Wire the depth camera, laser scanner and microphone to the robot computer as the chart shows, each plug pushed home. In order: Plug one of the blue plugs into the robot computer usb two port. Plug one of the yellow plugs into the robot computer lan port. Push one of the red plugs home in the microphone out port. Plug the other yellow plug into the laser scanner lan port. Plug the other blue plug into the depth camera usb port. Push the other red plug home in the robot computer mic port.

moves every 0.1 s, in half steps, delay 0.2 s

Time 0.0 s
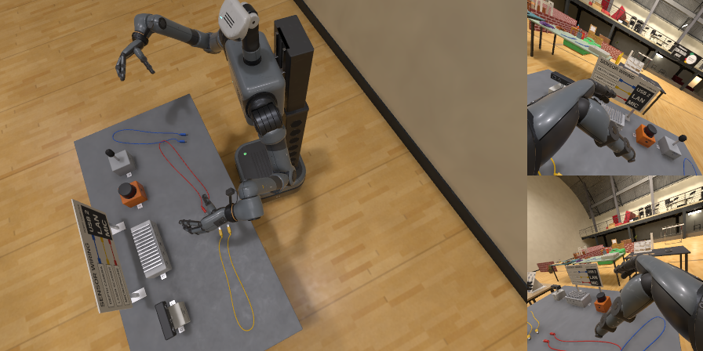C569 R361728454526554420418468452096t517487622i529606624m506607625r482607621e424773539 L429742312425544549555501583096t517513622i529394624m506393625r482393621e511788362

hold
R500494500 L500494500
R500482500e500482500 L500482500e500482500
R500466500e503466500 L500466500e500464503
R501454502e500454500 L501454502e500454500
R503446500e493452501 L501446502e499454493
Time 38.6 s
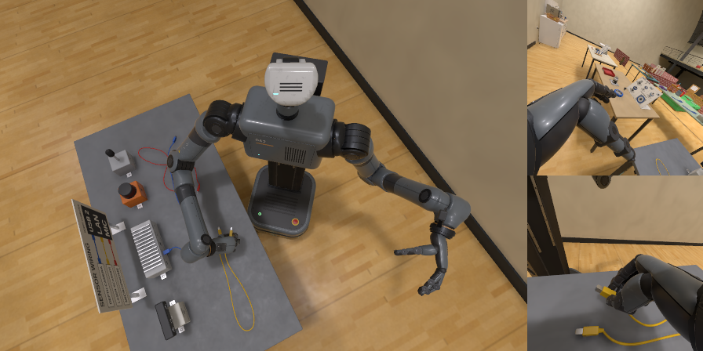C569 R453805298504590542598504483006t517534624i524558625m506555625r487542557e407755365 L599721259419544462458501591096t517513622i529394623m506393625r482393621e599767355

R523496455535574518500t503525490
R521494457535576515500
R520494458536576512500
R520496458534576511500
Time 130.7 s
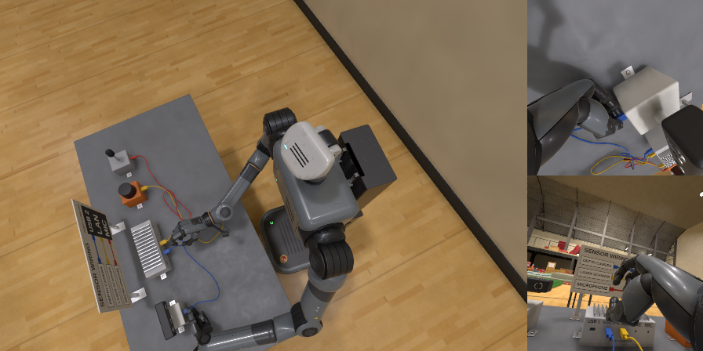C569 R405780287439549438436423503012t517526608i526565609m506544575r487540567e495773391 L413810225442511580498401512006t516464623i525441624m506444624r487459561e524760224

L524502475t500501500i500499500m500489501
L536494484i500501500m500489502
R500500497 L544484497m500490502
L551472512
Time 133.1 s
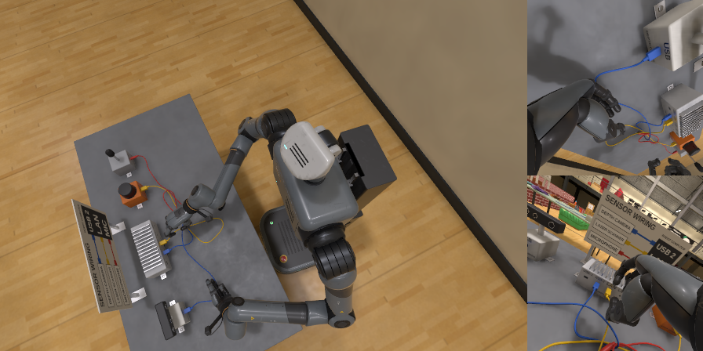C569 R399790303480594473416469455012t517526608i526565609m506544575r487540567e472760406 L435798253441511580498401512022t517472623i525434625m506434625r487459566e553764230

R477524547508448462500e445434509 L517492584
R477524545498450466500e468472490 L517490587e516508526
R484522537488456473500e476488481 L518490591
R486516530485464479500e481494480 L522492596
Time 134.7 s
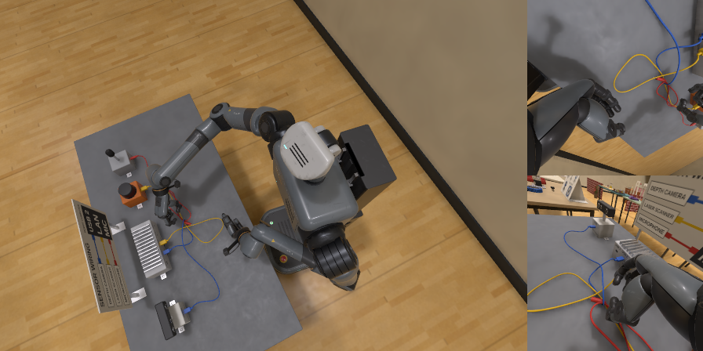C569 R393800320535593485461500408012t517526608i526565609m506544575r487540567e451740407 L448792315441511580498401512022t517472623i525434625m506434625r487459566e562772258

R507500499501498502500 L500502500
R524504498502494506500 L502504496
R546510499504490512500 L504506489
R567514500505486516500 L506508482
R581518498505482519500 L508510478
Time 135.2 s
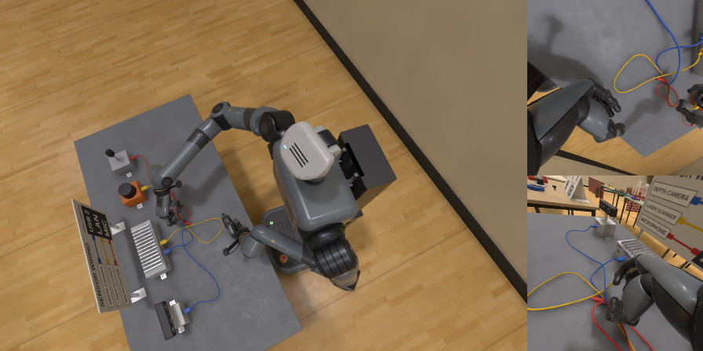C569 R395801320533593486462500407012t517526608i526565609m506544575r487540567e452740408 L448793315442511580498401512022t517472623i525434625m506434625r487459566e562772257

R583522497505480519500 L509512477
R571530496505482516500 L508510478
R550544495503488510500 L505508483
R531556493501492504500 L502506490
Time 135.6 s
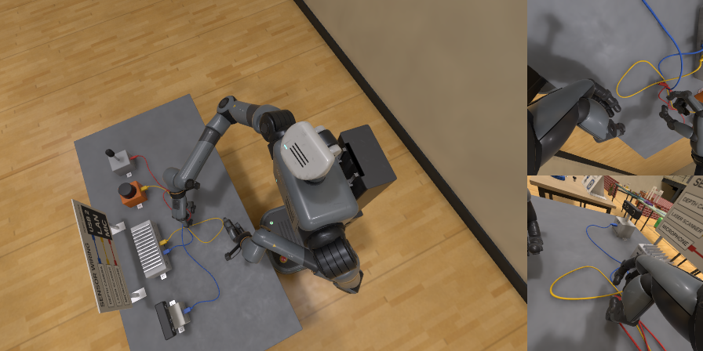C569 R411805320522597494474500403012t517526608i526565609m506544575r487540567e458741416 L449795311442511580498401512022t517472623i525434625m506434625r487459566e564770255

R518556493500494500500 Le501496489
R512546493500496500500
R508534491
R507522486
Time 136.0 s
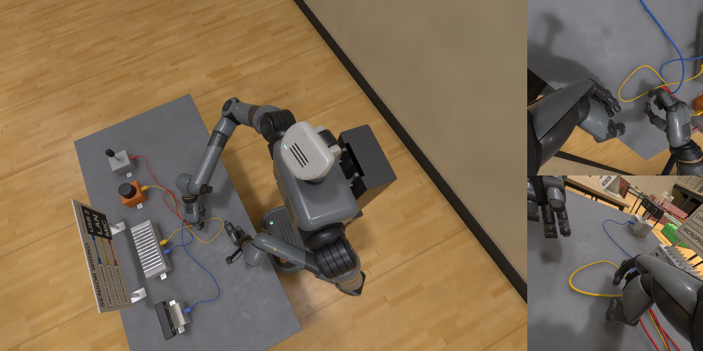C569 R419815319517598497481500402012t517526608i526565609m506544575r487540567e461745415 L450796308441511580498401512022t517472623i525434625m506434625r487459566e566770253

R507512474 L502500499
R508504462
R512500454
R510500453
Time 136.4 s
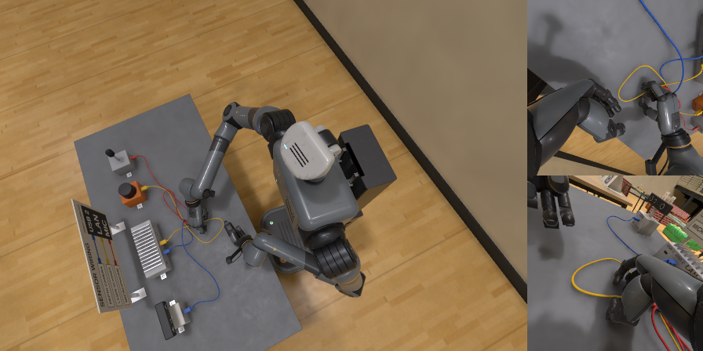C569 R420821316517598497482500402012t517526608i526565609m506544575r487540567e462748412 L450796308441511580498401512022t517472623i525434625m506434625r487459566e565769252

R512500454
R510494461500502500500
R505484478500508500500
R499478493500512500500
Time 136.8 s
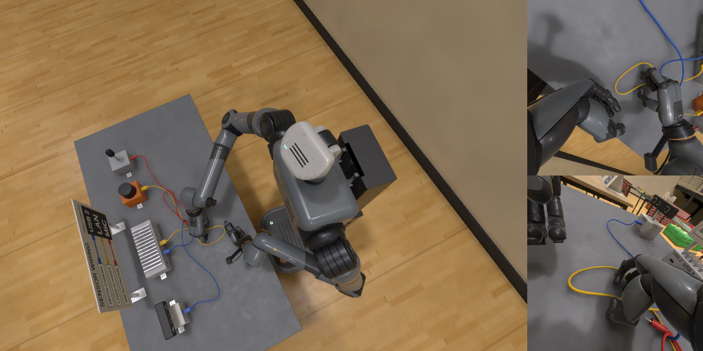C569 R422821306517598497482500402012t517526608i526565609m506544575r487540567e460751405 L450796308441511580498401512022t517472623i525434625m506434625r487459566e566769252

R498478501500512500500
R498482504498508501500
hold
hold
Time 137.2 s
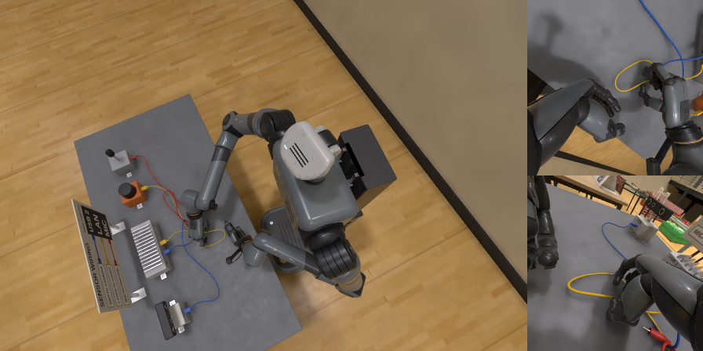C569 R423817303517598496475500403012t517526608i526565609m506544575r487540567e461752405 L450796308441511580498401512022t517472623i525434625m506434625r487459566e566769252

hold
R499508496t500496500i500505500
R498516491t500494500i501507500
R497520490
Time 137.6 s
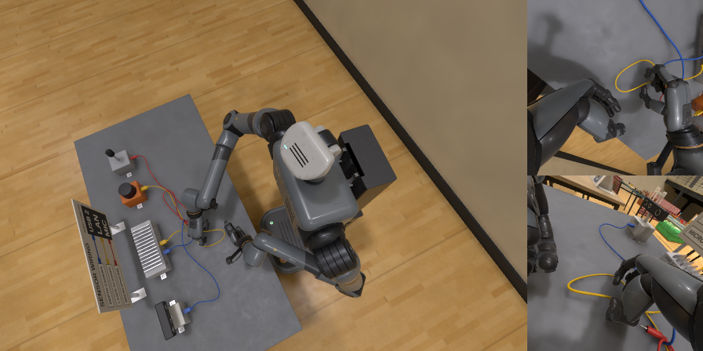C569 R423816303516599495474500404012t517526608i526565609m506544575r487540567e462752406 L450796308441511580498401512022t517472623i525434625m506434625r487459566e566769252

R497520490
R500514500
R504506512
R505500519
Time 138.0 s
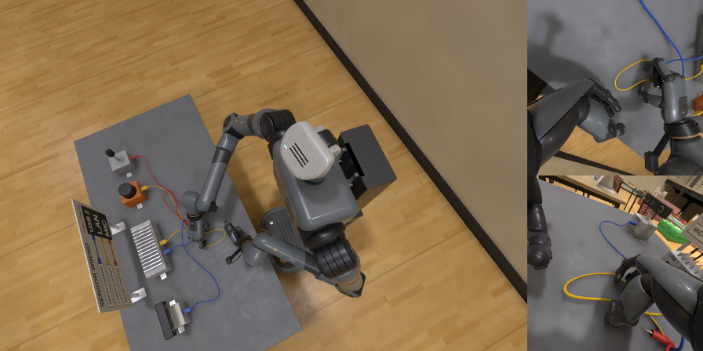C569 R422820301517598495474499404021t517521608i526572609m506544575r487540567e461754403 L450796308441511580498401512022t517472623i525434625m506434625r487459566e566769252

R504496520
R500486513502502499500
R498474507
R495470504500502500500
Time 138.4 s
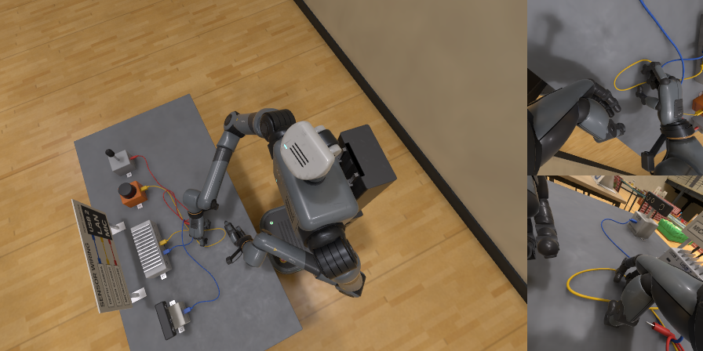C569 R423820304516599495474499404021t517521608i526572609m506544575r487540567e462753406 L450796308441511580498401512022t517472623i525434625m506434625r487459566e566769252

R497474503
R497486503
hold
hold
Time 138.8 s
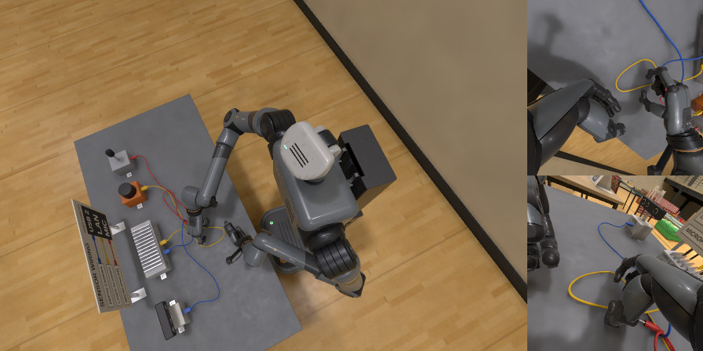C569 R422815305517598495472500404021t517521608i526572609m506544575r487540567e462751408 L450796308441511580498401512022t517472623i525434625m506434625r487459566e566769252

R500500500
R498500501500502500500t500503500i500498500
R488500510498504504500t500505500i499495500
R472500520495508507500
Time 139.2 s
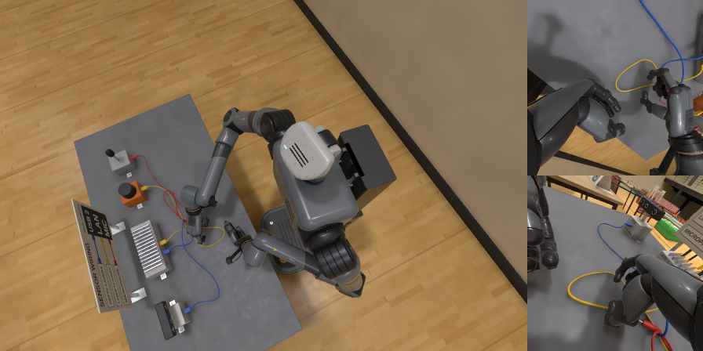C569 R422814306517598495472500404021t517521608i526572609m506544575r487540567e462751408 L450796308441511580498401512022t517472623i525434625m506434625r487459566e566769252

R459502529495510509500t501502499i500498499m500500499r500500499
R454504532496510511500t500499500i500499500r500500501
R454506530496508508500t500499500i500498500r500500501
R457510523497504505500t500505499i499493498m500500498r500500498e491488505
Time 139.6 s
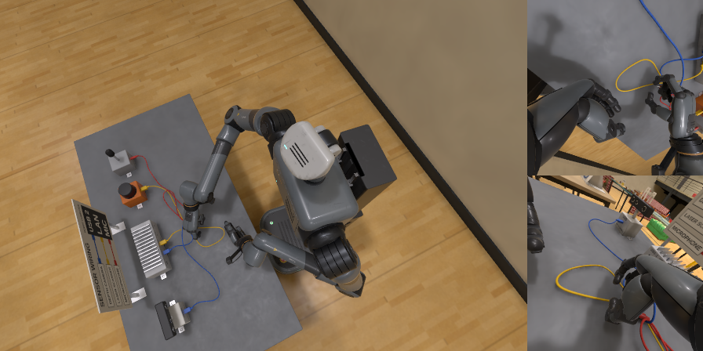C569 R415814310511599491467495406014t517525607i526568608m506544575r487540566e463750411 L450796308441511580498401512022t517472623i525434625m506434625r487459566e566769252

R460510514t500501500i500499500m500500501r500500499
R465510513i500502501m500500501
R468506511r500500501
R472506510
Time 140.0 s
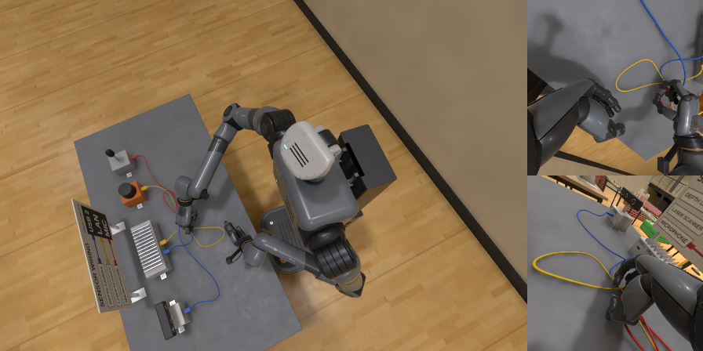C569 R406816315507599489464493407011t517527607i526564608m506544574r487540566e462748412 L450796308441511580498401512022t517472623i525434625m506434625r487459566e566769252

R482508507
R493514504
R497516503
R498512501
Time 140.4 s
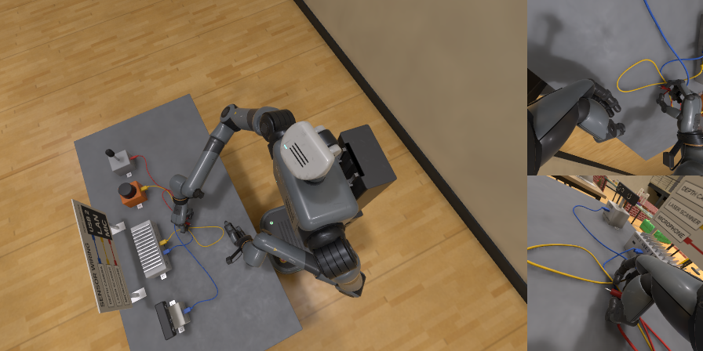C569 R401818317507599489464493407014t517525607i526567609m506544575r487540566e460747410 L450796308441511580498401512022t517472623i525434625m506434625r487459566e566769252

R500508500
R501506502 L498500501
hold
R500504503502502499500
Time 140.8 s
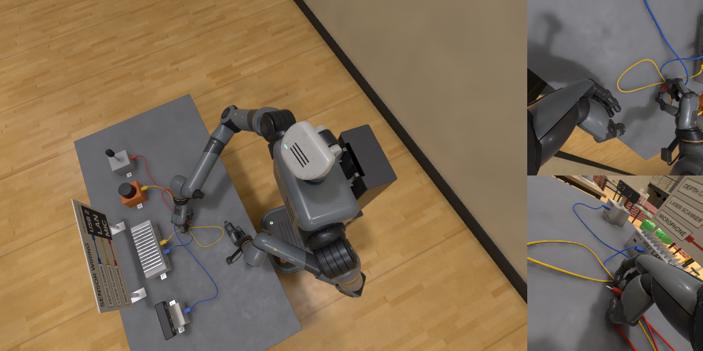C569 R400820317507599489464492407014t517525607i526567608m506544575r487540566e459748409 L450796308441511580498401512022t517472623i525434625m506434625r487459566e566769252

hold
Ri500501501
L500500500
hold
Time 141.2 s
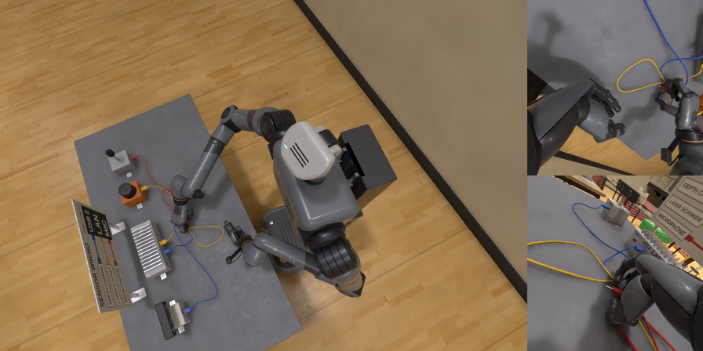C569 R400820317507599489464492407014t517525607i526567608m506544575r487540566e460748409 L450796308441511580498401512022t517472623i525434625m506434625r487459566e565769252

hold
hold
R500500500
R498496501
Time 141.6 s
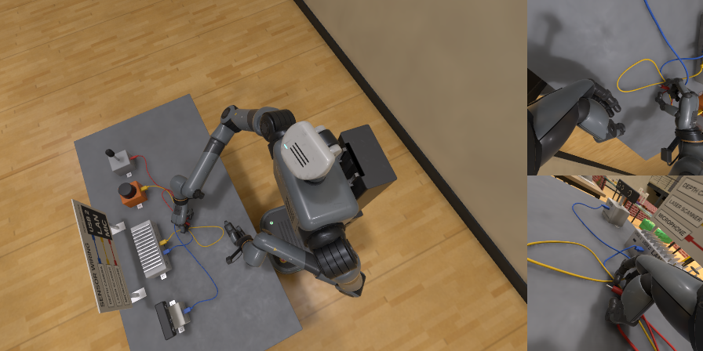C569 R400820317507599489464492407014t517525607i526567609m506544575r487540566e460748409 L450796308441511580498401512022t517472623i525434625m506434625r487459566e565769252

R494496502
R492498499
R493502498
R494504499
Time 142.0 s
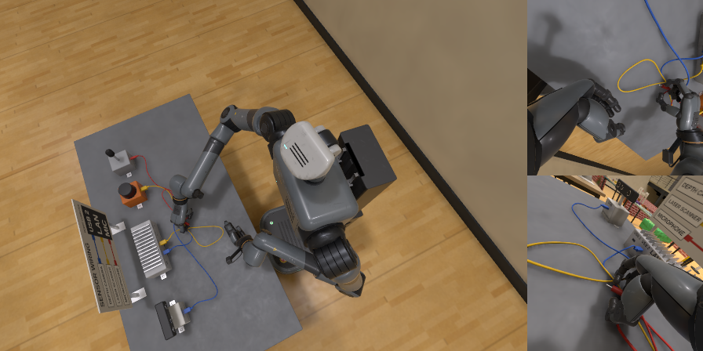C569 R400819317507599489464493407014t517525607i526568609m506544575r487540566e459748409 L450796308441511580498401512022t517472623i525434625m506434625r487459566e565769252

hold
hold
hold
hold
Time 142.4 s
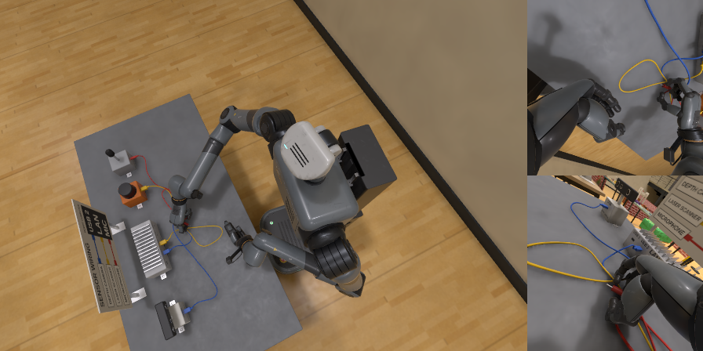C569 R399820317507599489464493407014t517525607i526567609m506544575r487540566e459748408 L450796308441511580498401512022t517472623i525434625m506434625r487459566e565769252

hold
hold
hold
Rt500503500i500497500
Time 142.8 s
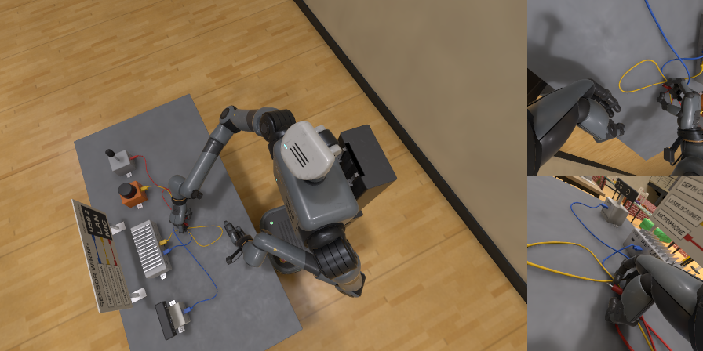C569 R399820317507599489464493407014t517525607i526567609m506544575r487540566e459748409 L450796308441511580498401512022t517472623i525434625m506434625r487459566e565769252

Rt500505500i500495500
hold
Ri500495500
R501500502i500495500
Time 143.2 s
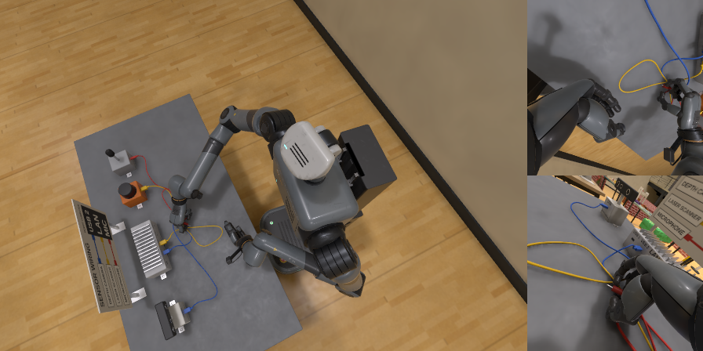C569 R399820317507599489464493407009t517529608i526564609m506544575r487540566e459748409 L450796308441511580498401512022t517472623i525434625m506434625r487459566e565769252

Rt500501500i500495500
Rt500502500i500495500
Rt500503500i500495500
Rt500503500i500494500
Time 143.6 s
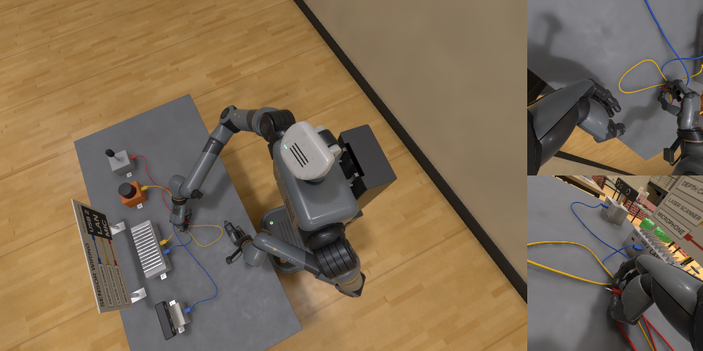C569 R399820317507599490464493407004t518531608i525559609m506544575r487540566e459748409 L450796308441511580498401512022t517472623i525434625m506434625r487459566e565769252

Rt500504500i500494499
Rt500500499i500498499
Rt501505498i500495497m500500499r500500499
R499502498t501509496i499491494m500500497r500500497
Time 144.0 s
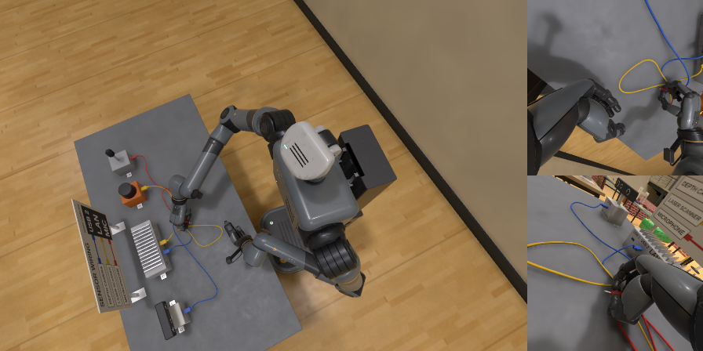C569 R399820317507599490464493407000t517533608i525554610m506544575r487540566e459748409 L450796308441511580498401512022t517472623i525434625m506434625r487459566e565769252

Rt501511495i499490493
Rm500500497r500500497
R503500500m500500497r500500497
R504496499m500500497r500500497
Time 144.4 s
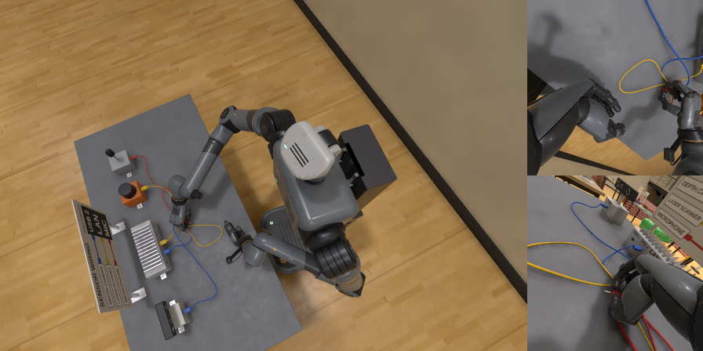C569 R399820317507599490464493407000t517533608i525554610m506544572r487540564e459748408 L450796308441511580498401512022t517472623i525434625m506434625r487459566e565769252

R510492497m500500497r500500497
R515490493
R521488491m500500497r500501497
R528484490
